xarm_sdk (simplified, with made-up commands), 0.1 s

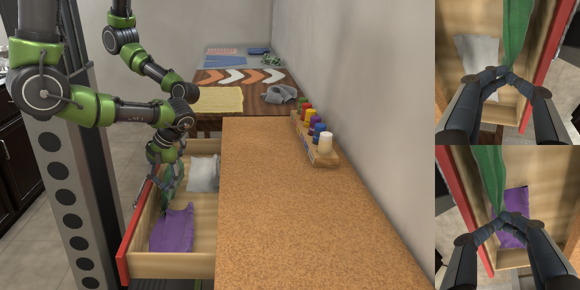R 188 -90 828, 8 0 -100, 100 0 8, 0, tips 0 -16 144, 12 -3 145, -12 -2 145. L 176 107 828, 8 0 -100, -100 0 -8, 0, tips 0 5 144, 12 -8 146, -12 -7 146. Base. Camera 382 -890 1369, -5 89 -45, 100 4 -2
right.set_servo_cartesian([187.5, -89.8, 827.9, 175.6, 0.1, 89.8])
right.set_gripper_position(0)
right.move_thumb(0.0, -15.8, 143.8)
right.move_index(11.5, -3.3, 145.3)
right.move_middle(-11.5, -2.4, 145.1)
left.set_servo_cartesian([175.9, 107.4, 827.7, -175.6, -0.3, -89.8])
left.set_gripper_position(0)
left.move_thumb(0.0, 4.7, 144.3)
left.move_index(11.5, -7.7, 145.6)
left.move_middle(-11.5, -7.1, 146.5)
base.move(0.0, 0.0, 0.0)

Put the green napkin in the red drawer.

right.set_servo_cartesian([208.8, -89.8, 821.2, 173.1, 0.2, 89.8])
right.move_thumb(0.0, -10.4, 141.8)
right.move_index(11.5, -7.3, 143.2)
right.move_middle(-11.5, -6.9, 143.0)
left.set_servo_cartesian([198.2, 108.1, 819.5, -173.1, 0.0, -89.8])
left.move_thumb(0.0, -2.2, 141.3)
left.move_index(11.5, -3.0, 143.9)
left.move_middle(-11.5, -0.1, 143.3)
base.move(-0.1, 0.2, 0.0)
